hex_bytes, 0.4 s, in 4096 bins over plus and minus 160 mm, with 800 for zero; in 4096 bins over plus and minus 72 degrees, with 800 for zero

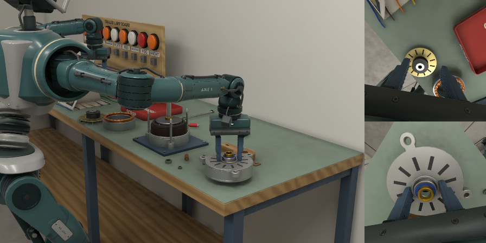R 136 496 1275, 1 100 0, -100 1 -3, 49. L -354 394 1927, 1 100 1, 99 -1 -16, 56. Base. Camera 1412, 0 29 96, 100 0 0

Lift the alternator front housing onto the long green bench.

8018088CD800800800A588008008008008008007E3800800800
